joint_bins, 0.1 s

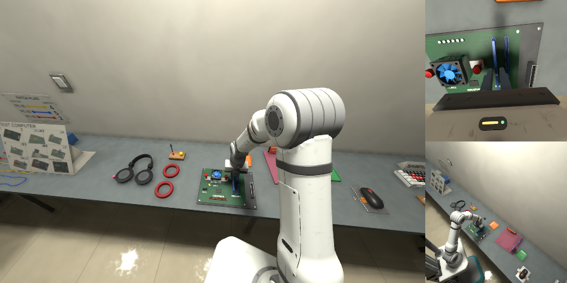R joints -34 30 119 0 30 15, 439 253 70, 0 0 -100, 32 -95 0, 15. Torso joints 518. Head 24 43. Camera -1 184 735, 67 30 -68, 41 -91 0

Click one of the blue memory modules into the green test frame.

128 128 128 128 128 128 0 128 128 128
